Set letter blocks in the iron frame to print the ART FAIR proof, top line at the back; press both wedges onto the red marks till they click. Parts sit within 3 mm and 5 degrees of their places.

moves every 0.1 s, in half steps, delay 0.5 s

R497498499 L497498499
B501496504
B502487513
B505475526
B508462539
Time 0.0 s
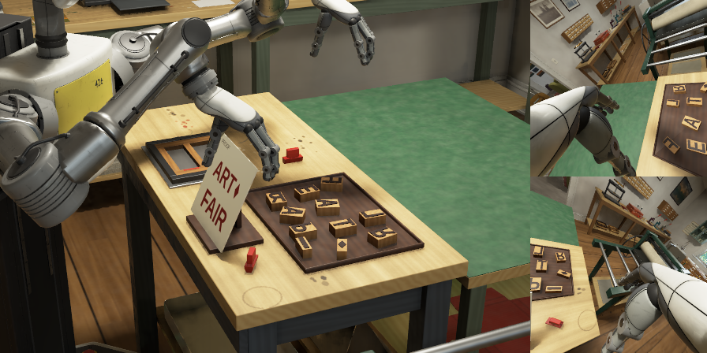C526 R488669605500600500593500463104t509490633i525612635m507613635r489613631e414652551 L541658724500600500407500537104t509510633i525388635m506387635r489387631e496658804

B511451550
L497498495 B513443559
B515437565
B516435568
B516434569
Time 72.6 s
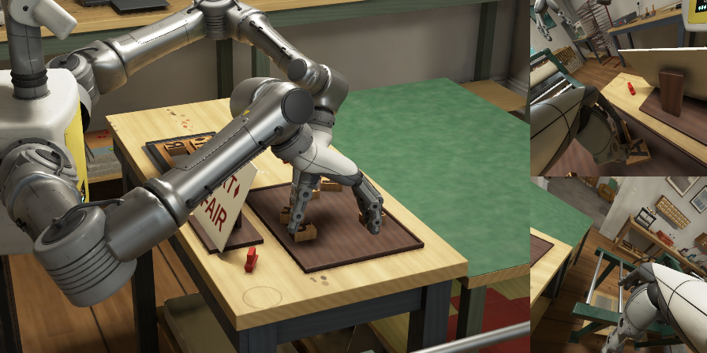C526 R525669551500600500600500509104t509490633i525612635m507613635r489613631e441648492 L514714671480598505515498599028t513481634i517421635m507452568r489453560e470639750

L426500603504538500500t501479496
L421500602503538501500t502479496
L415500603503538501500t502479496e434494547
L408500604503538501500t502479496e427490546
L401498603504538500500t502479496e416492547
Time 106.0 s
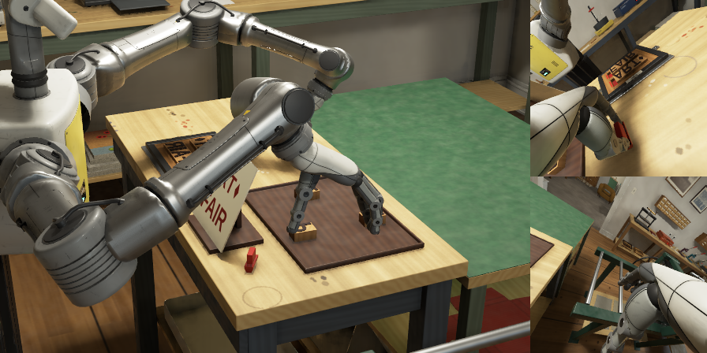C526 R525669551500600500600500509104t509490633i525612635m507613635r489613631e441648492 L515724750500600500594500534013t515471634i516429635m507453575r490456566e460649765

L378500477496498509500t504464486m500499498r499499498e424490536
L393504478495496507500t504464486m500499498r499498499e436494528
L420514482t504464485m500499499
L443524487497498504500t504464485
L469524494497500504500t504464485
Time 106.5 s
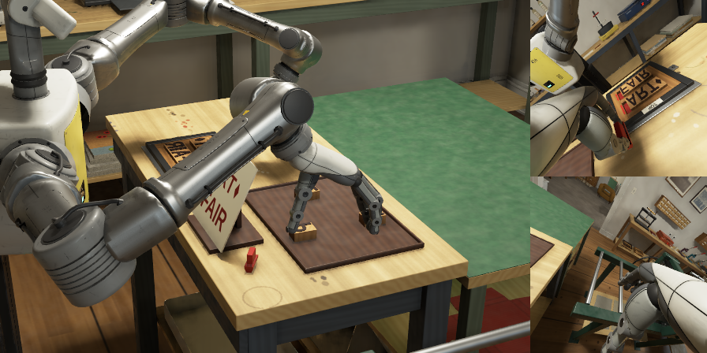C526 R525669551500600500600500509104t509490633i525612635m507613635r489613631e441648492 L492713745497600500593503536013t515470634i516429635m507453570r489455562e443639775

L488520499t504464485
Lt504464485
Lt504464485
L497498499t503464486
Lt503464486
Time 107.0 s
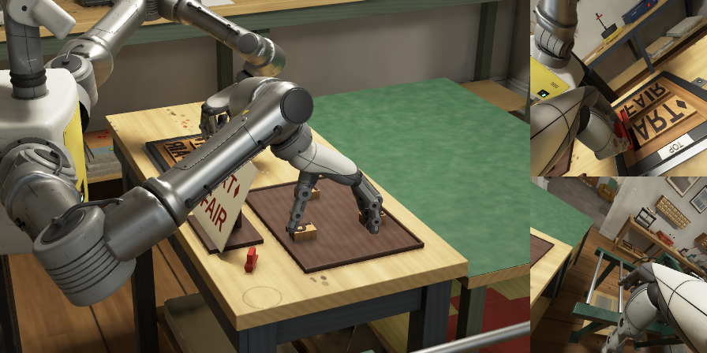C526 R525669551500600500600500509104t509490633i525612635m507613635r489613631e441648492 L470717741494600498593507537014t515470634i516429635m507452568r489453560e427638782

L497500499t503464485
L498508501t503464485
L497516504501502502500t503464485
L497518504t503464485
L498514501t503464485
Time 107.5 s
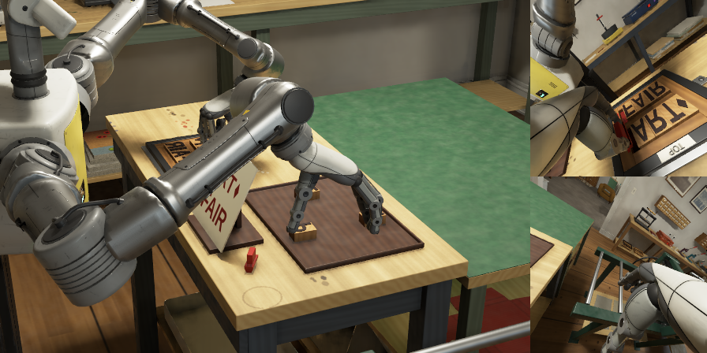C526 R525669551500600500600500509104t509490633i525612635m507613635r489613631e441648492 L470719740493600497593508537014t515470634i516429635m507452568r489453560e427639782

L498510501t503464485
L498508501t503464485
L500506500t503464485
L503504501t503464485
L501504502501500497500t503464485
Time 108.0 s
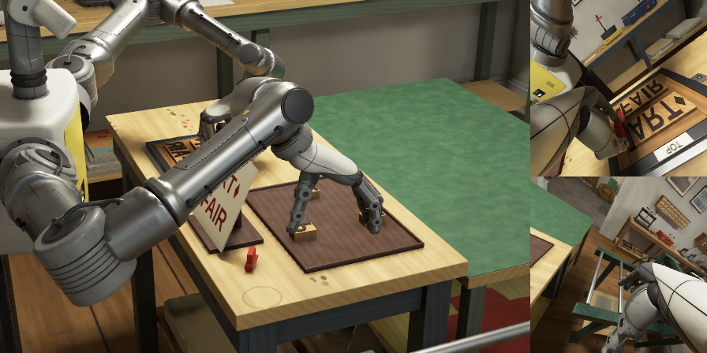C526 R525669551500600500600500509104t509490633i525612635m507613635r489613631e441648492 L470722741492600498593508536014t515470634i516429635m507452568r489453560e428640782

L498506501t503464486i507535485
L496508500502500492500t503465486
L493510499505500488500t503465486
L493510499505500488500t503465485
L493510499t503465486i507536484
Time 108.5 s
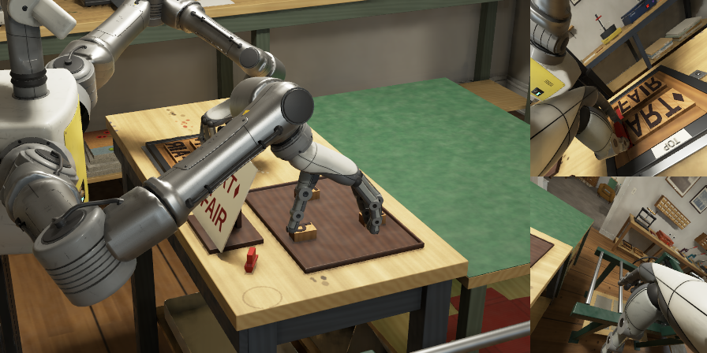C526 R525669551500600500600500509104t509490633i525612635m507613635r489613631e441648492 L470724741492600498593508536013t515470634i516429635m507452568r489453560e429641782

L497512499t503465486
L498516501t503465485
L498522501t504465486
L498524501t504465486
Lt504464486i507535485
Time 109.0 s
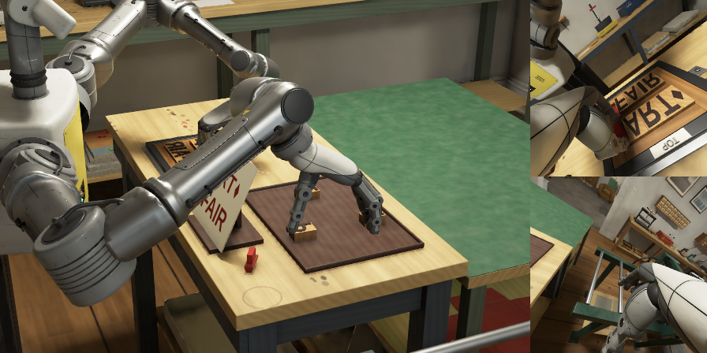C526 R525669551500600500600500509104t509490633i525612635m507613635r489613631e441648492 L470727741499600501593501536013t515470634i516429635m507452568r489453560e426641783

Lt504464486
Lt504464486
Lt504464486
Lt504464486
L498518501t504464486
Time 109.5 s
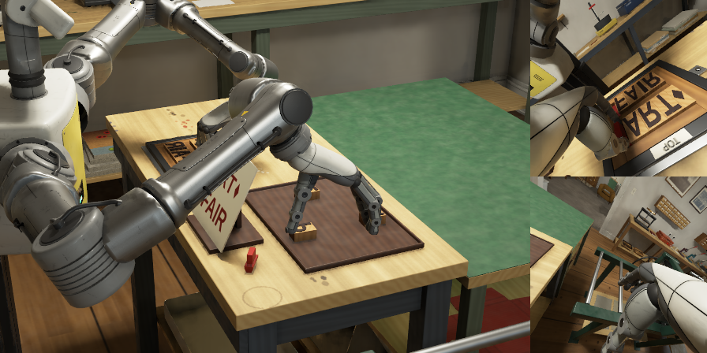C526 R524669550500600500600500509104t509490633i525612635m507613635r489613631e441648492 L469727741499600501593500536014t515470634i516429635m507452568r489453560e427641783

L498510501t504464486
L498502501t504464486
L498496501t504464486
L498494501t504464486
L498492501t504465486
Lt504465485
Lt504465486i507536484
L497492499t504465486
Lt504465486
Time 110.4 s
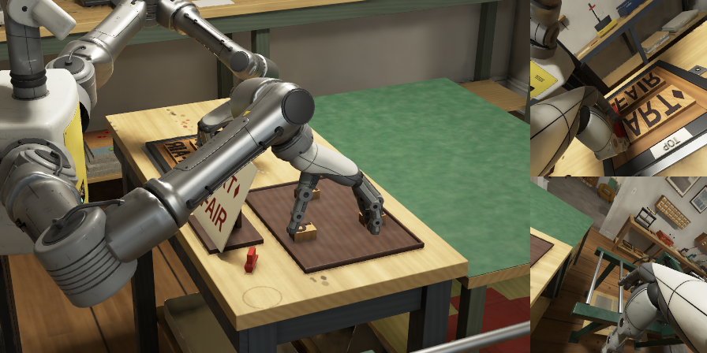C526 R525669551500600500600500509104t509490633i525612635m507613635r489613631e441649492 L469727741499600501593501536014t515470634i516429635m507452568r489453560e426641783

Lt504464485
Lt504464485
Lt503472491i505527490
Lt501490498i502510498
Lt500501500i499500500
Li499500500
Li500499500
L498498501t500500499
Lt500502499i500497499
Lt499506499i500494499m500501504r500501503
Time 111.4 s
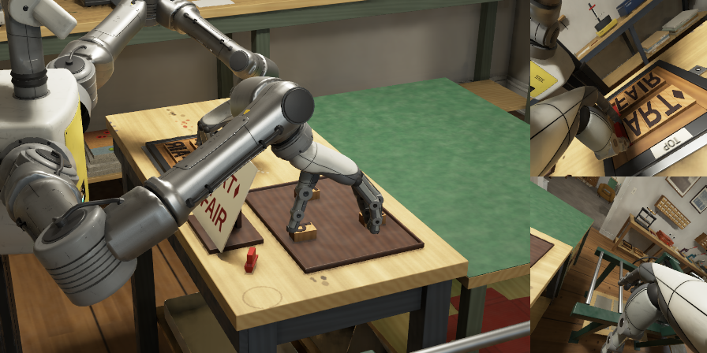C526 R525669551500600500600500509104t509490633i525612635m507613635r489613631e441648492 L470726741499600501593501536014t515471634i517428636m507452568r489453560e426641783

Lt499508500i500491499m500501506r501503507
Li500494500m500500506r501503507
Lt500502501m500500507r500502507
Lm500500506
L497496499i500501500m500501505r500500503e504490495
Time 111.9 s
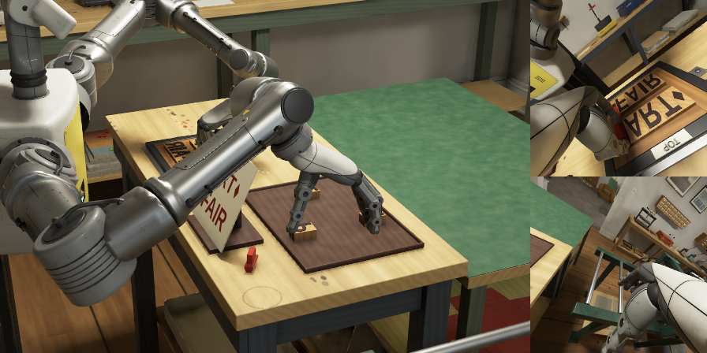C526 R525669551500600500600500509104t509490633i525612635m507613635r489613631e441648492 L469726741499600501593501536018t515473634i516426636m507452568r489453560e426641783

L497480499e501490497
L499462498e496486497
L507450492502502499500r500500501
L518450479502504499500
L536468458503508501500
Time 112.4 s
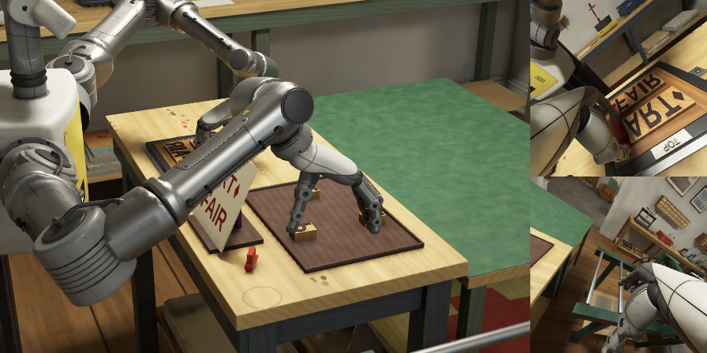C526 R525669551500600500600500509104t509490633i525612635m507613635r489613631e441648492 L469726741499600501593500536029t514480634i516418635m507453577r489456569e426641783

L552488436504510503500
L566498417504514503500
L575498403505516502500e620502431
L576500396505518502500e620502419
L573498395504518500500e614502409
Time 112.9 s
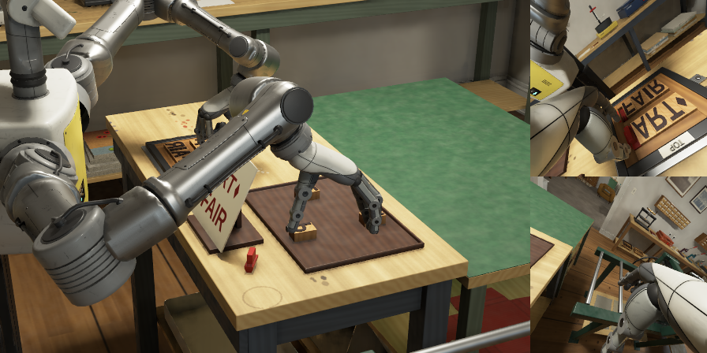C526 R525669551500600500600500509104t509490633i525612635m507613635r489613631e441648492 L471717739500600501594499535027t514480634i516419635m507453580r489456571e426637782

L569498392504518500500
L568500390506518499500
L565500390505518497500e591514390
L562498387505518497500e581512381
L556498385505518497500e572516377
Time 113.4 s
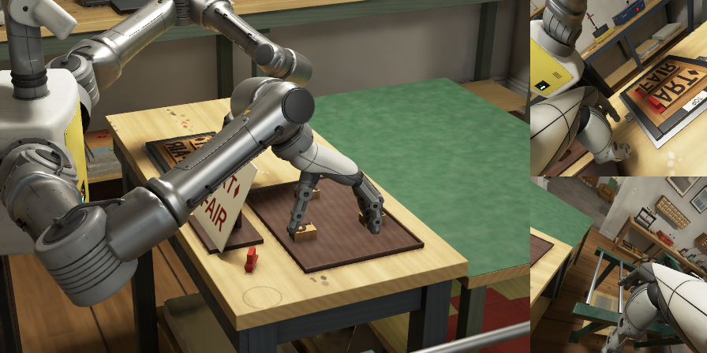C526 R525669551500600500600500509104t509490633i525612635m507613635r489613631e441648492 L490715715498600506598501522027t514480634i516419635m507453580r489456571e457638763

L553500383506518499500e564522370
L547500381504518498500e554518364
L539500379504518498500e541518362
L527498377505518497500e531520360
L513498373507518496500e520522360
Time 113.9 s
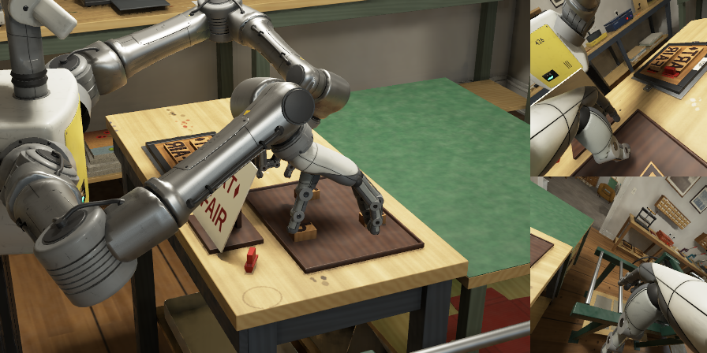C526 R525669551500600500600500509104t509490633i525612635m507613635r489613631e441648492 L506715690498599511600501508027t514480634i516419635m507453580r489456571e476640741

L492498375504518495500e509514370
L467500379504518495500e499508385
L436498398503514496500e495498419
L412498420502508499500e492490452
L404498449
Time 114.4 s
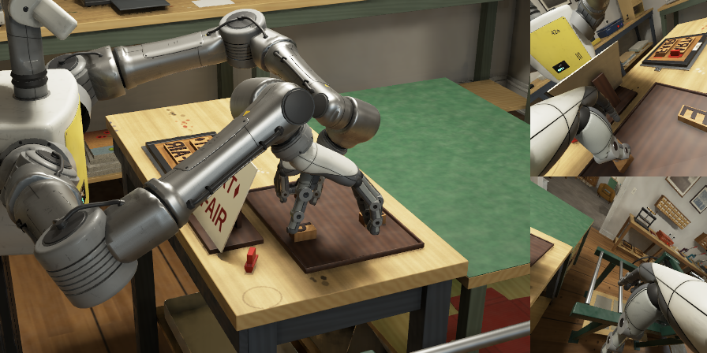C526 R525669550500600500600500509104t509490633i525612635m507613635r489613631e441648492 L517715658500599517600501492027t514480634i516419635m507453580r489456571e488644707

L411498473
L433498490
L458498498e498492505
L479498502
L492498502
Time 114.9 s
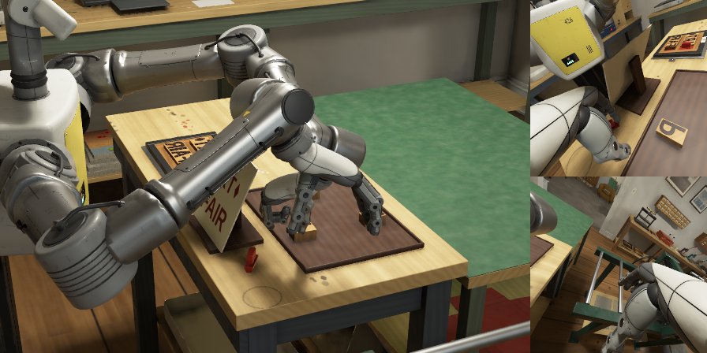C526 R525669550500600500600500509104t509490633i525612635m507613635r489613631e441648492 L507715630504598521598500479027t514480634i516419635m507453580r489456571e488644683

hold
hold
hold
hold
hold
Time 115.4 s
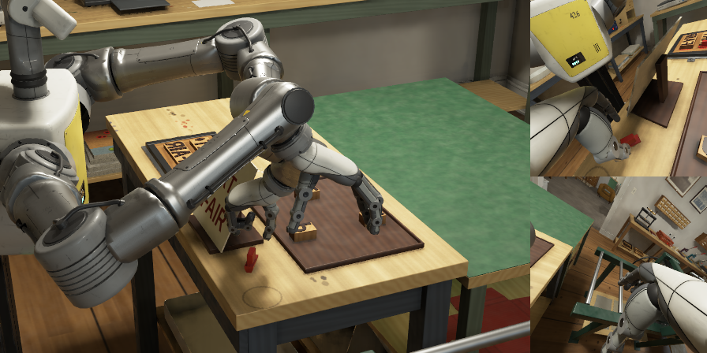C526 R525669550500600500600500509104t509490633i525612635m507613635r489613631e441648492 L492715626504598521598500479027t514480634i516419635m507453580r489456571e488641684

L497498504
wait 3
L496512502t501496500i500503500
L496526502t501493500i500506500
L499538503i500509500
L499540503i500504500
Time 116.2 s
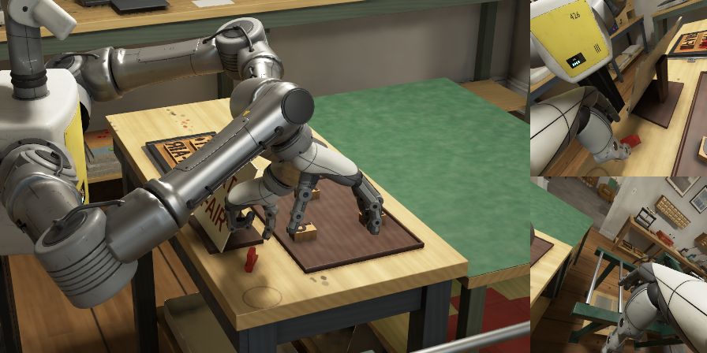C526 R525669551500600500600500509104t509490633i525612635m507613635r489613631e441648492 L492715626504598520598500479027t514480634i516419635m507453580r489456571e488641684

L498538501t501496500i500504500e503524489
L496532502t500500499i500500501
L496522502t500492498i501509498m500500499r500500499
L496514502t500499500i500501500m500500501r500501500
Lt500499500i500503499r500501500
Lt500491498i501510498m500500499r500500498
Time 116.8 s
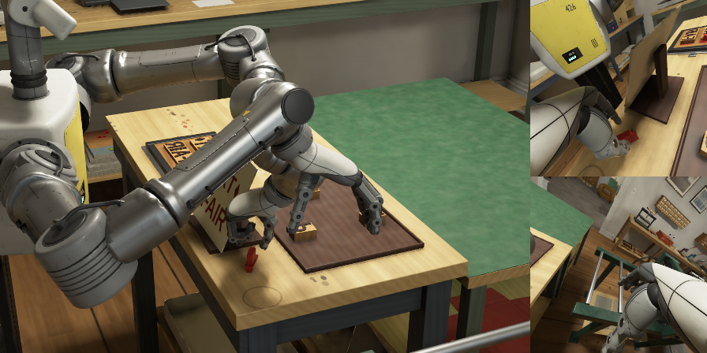C526 R525669551500600500600500509104t509490633i525612635m507613635r489613631e441648492 L492722626504598521598501479017t515473634i516426635m507453580r489456571e489646684

Lt500501500i500499500m500499500r500499500
Lt500498500i500502500
Lt499504502i499496502
Lt500499501i499501501
Lt500497501i500503501
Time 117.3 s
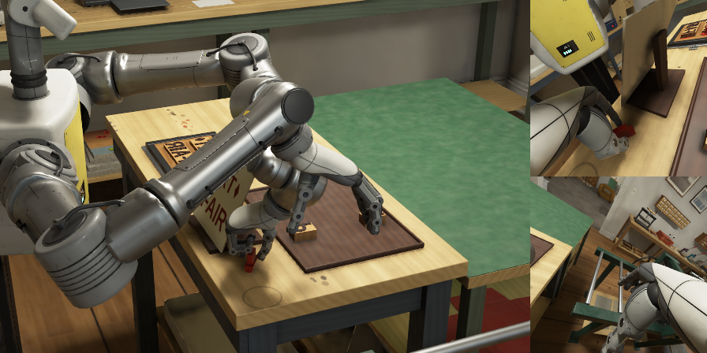C526 R525669551500600500600500509104t509490633i525612635m507613635r489613631e441648492 L492728626504598521598501479012t515469634i517429635m507454580r489457571e489649683

Lt501495500i501505500
Lt501495500i501506500
Lt501495500i501506500
Lt501496500i501506500
Lt500496499i500505498
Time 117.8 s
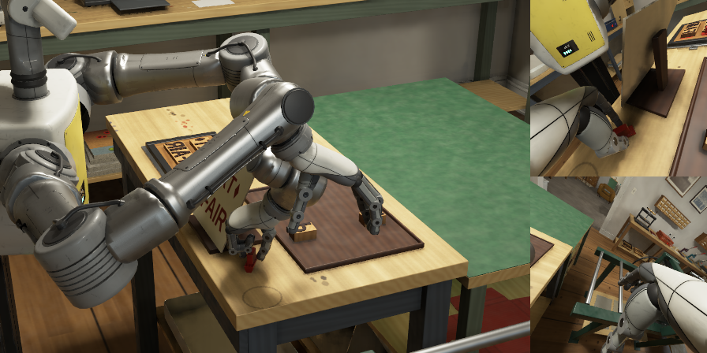C526 R525669551500600500600500509104t509490633i525612635m507613635r489613631e441648492 L492728626504598520598500479008t516467634i516433636m507453580r489456571e489649683

Lt501490496i502511495m500500497r500500497
Lt502484494i503516493
L499496503t502483494m500500496r500500497
L499484503t501483494i502516494m500500497r500500497
L506468503t501484495m500500497r500500497
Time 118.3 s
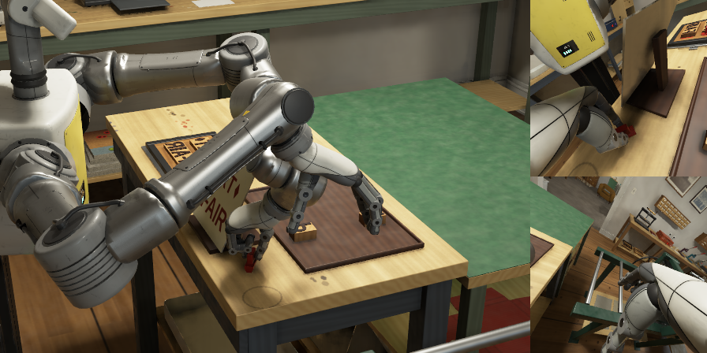C526 R525669551500600500600500509104t509490633i525612635m507613635r489613631e441648492 L492728626504598520598500479001t516463635i518438637m507453580r489456571e489649683

L524446507t502484495m500500497r500500497
L547434511t502484495m500500497r500499497e493472492
L574446524500494500500t502484494m500500497r500499497e496484493
L595466537502484499500t502484494m500500497r500499497e500506496
L604486562502462499500t501484494m500500497r500499497e507524517
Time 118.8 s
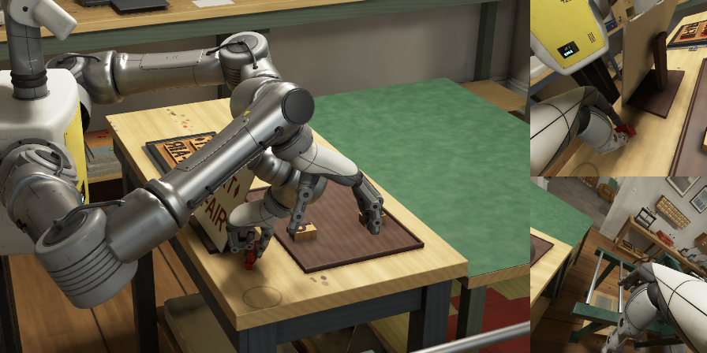C526 R525669551500600500600500509104t509490633i525612635m507613635r489613631e441648492 L493726626504598520598500479000t517461634i518439635m507452575r489456567e489648683

L601496582502440499500t501484495m500500497e507524537
L582500606499428498500t501484495m500499497r500499498e508514570
L558500621499426498500t501484495e502506601
L531498633501428497500t501484494e492496629
L511498639502428499500t501484494e479490643
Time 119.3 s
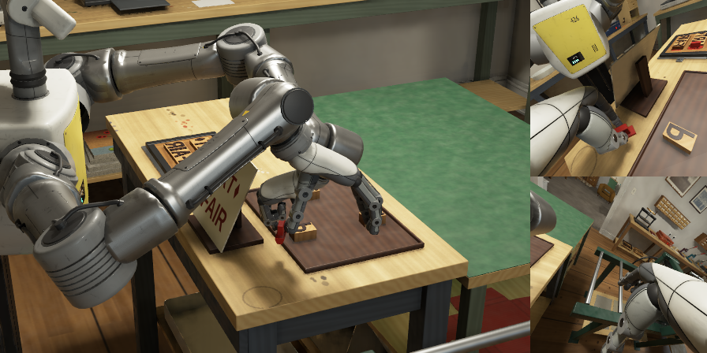C526 R525669550500600500600500509104t509490633i525612635m507613635r489613631e441648492 L510714631502598521599501487000t517461634i517439635m507452571r489455562e488644684

L494498637500428500500t501484494e463482650
L485498636500426500500t501484494
L475498634499428498500t501484495e430496661
L467498636499428498500t501484495e415496655
L461498635498428501500t501484495e402490639
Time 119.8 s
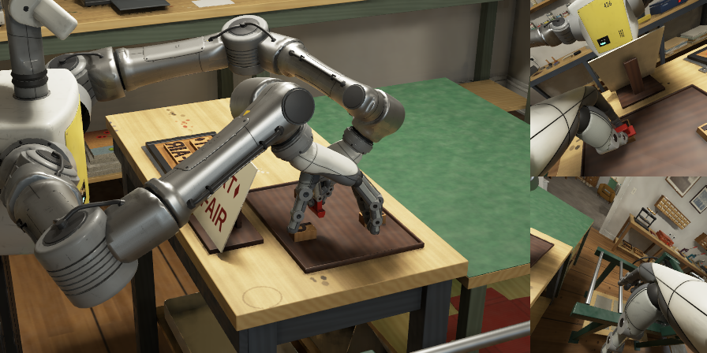C526 R525669551500600500600500509104t509490633i525612635m507613635r489613631e441648492 L526714660490598519588500547000t517461634i517439635m507451568r489454560e489646706

L458496632498426501500t501484494e392484624
L455500631498426501500t501484494e383486611
L451504629500428500500t501484494e380488597
L454512618500434500500t501484494e387492577
L459520601500444500500t501484495e406500558
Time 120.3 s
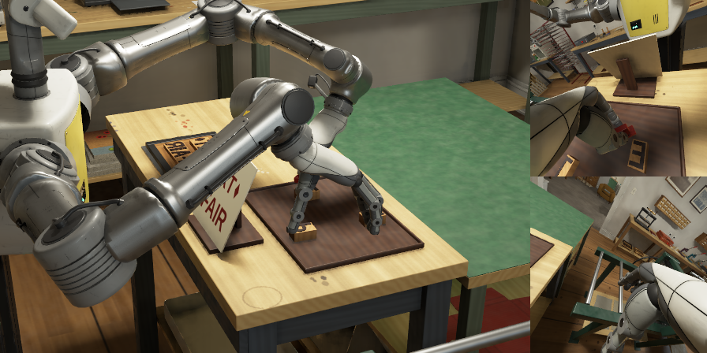C526 R525669551500600500600500509104t509490633i525612635m507613635r489613631e440648492 L521714694482598509541499591000t517461634i517439635m507451568r489454560e473642746

L468528576500458500500t501484495e431502537
L477532551500472500500t501484495
L488524525500486500500t501484494
L493516508t501484494
Lt501484494
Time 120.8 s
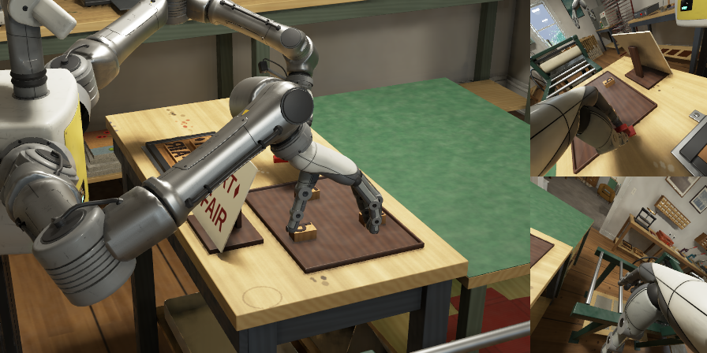C526 R525669551500600500600500509104t509490633i525612635m507613635r489613631e441648492 L510716725480598496480500598000t517461634i517439635m507451568r489454560e443637774

Lt501484494i503517493
Lt501484494
Lt501484495
Lt501484495
Lt501484495i503516494
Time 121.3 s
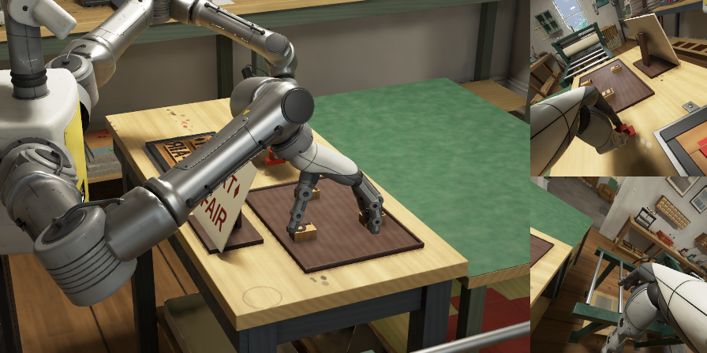C526 R525669551500600500600500509104t509490633i525612635m507613635r489613631e441648492 L506722735480598492463500593000t517461634i517439635m507451568r489454560e432639780

L499498498t501483494
Lt501483494
Lt501484494
Lt500484494
Lt500484494
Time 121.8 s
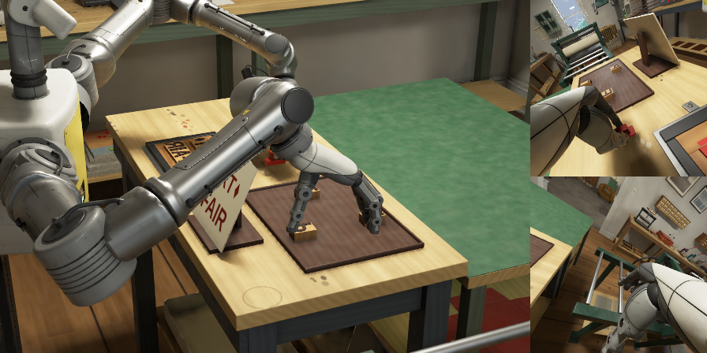C526 R525669551500600500600500509104t509490633i525612635m507613635r489613631e441648492 L506722734480598492463500593000t517462634i517439635m507451568r489454560e432639780

Lt500484494
L497504499t500484495
L497514499t500484495
L498520501t500484495
L498518501t501484494
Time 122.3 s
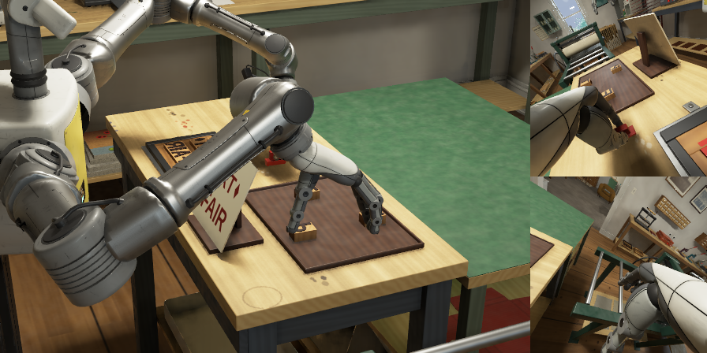C526 R525669551500600500600500509104t509490633i525612635m507613635r489613631e441648492 L506722734480598492463500593000t517461634i518439635m507451568r489454560e432639780

L498514501t501484494
L497510499t501484494
L497508499t501484494
L497506499t501484494
L498504501t501484494
Lt501484495
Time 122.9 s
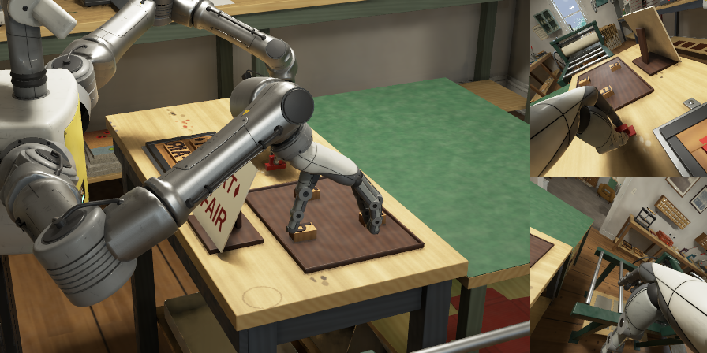C526 R525669551500600500600500509104t509490633i525612635m507613635r489613631e441648492 L506726734480598492463500593000t517461634i518439635m507451568r489454560e433640780

Lt501484495
Lt501484495
Lt501484494
Lt500492497i501509497
L499498498t500500499i500501500
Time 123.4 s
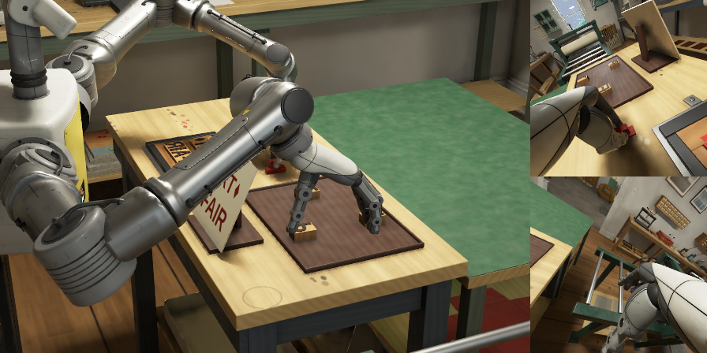C526 R525669551500600500600500509104t509490633i525612635m507613635r489613631e441648492 L506728734480598492463500593000t517461634i518439635m507451568r489454560e434641780

Lt500501500i500499500
hold
L498498501t500500501i500499499
L498496501t500501500i500499500
L498492501t499504500i499495500m500500501r500500501
L497486499t499508499i499491500m500500502r500502505
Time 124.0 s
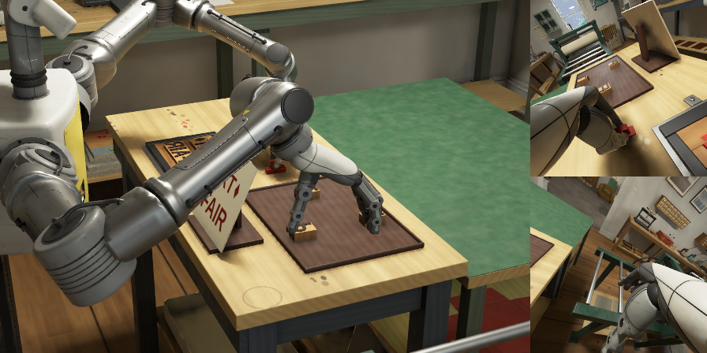C526 R525669551500600500600500509104t509490633i525612635m507613635r489613631e441648492 L506728734480598492463500593001t516462634i518438636m507451568r489454560e434641780

L497476499t498511500i499488500m500502507r500503507
L497464499t498511500i499488500m500501505r500503507
L498454501500502500500t499507500m499502508r500501506
L498446501501510497500m499500506r500500504e500484496
L497454499501524497500m500500506r500499503e513488491
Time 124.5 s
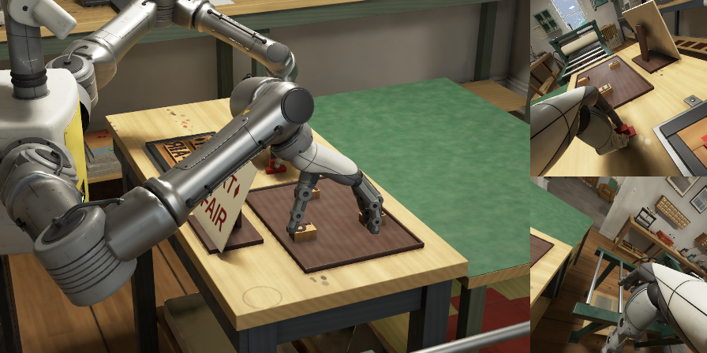C526 R525669551500600500600500509104t509490633i525612635m507613635r489613631e441648492 L506727734480598492463500593005t516465634i518436636m507451568r489454560e434641780

L496474497502540495500e531498486
L498494496502554495500r500500501e544508481
L499500498501566493500
L497500499500574491500
L495498498499576489500e556512474
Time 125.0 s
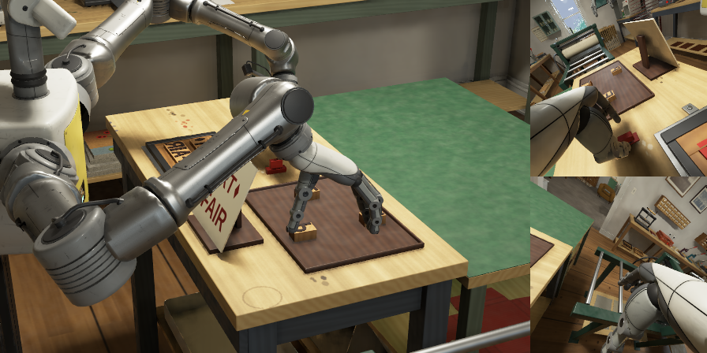C526 R525669551500600500600500509104t509490633i525612635m507613635r489613631e441648492 L506717734481598494468500595024t514477634i516421635m507453578r489457570e432637780

L493498499498576492500
L496498500496578493500
L496502500496578493500e545512474
L497500499493576492500
L496500500494572494500
